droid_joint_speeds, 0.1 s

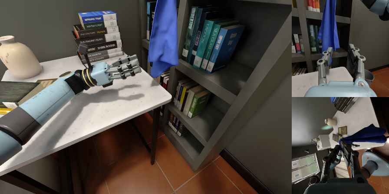R joints 68 -14 65 50 -109 -156, 597 67 1154, -3 80 -60, 25 -57 -78, 3. L joints 12 15 76 -58 70 -100, 527 155 903, 42 -87 26, -90 -44 0, 47. Torso joints 417. Head 15 42. Camera 155 22 1100, 72 19 -67, 26 -97 0

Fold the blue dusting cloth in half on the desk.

[0.00, 0.00, 0.00, 0.00, 0.00, 0.00, 1.00, 0.00, 0.00, 0.00, 0.00, 0.00, 0.00, 0.55, 0.000, 0.00, 0.00]
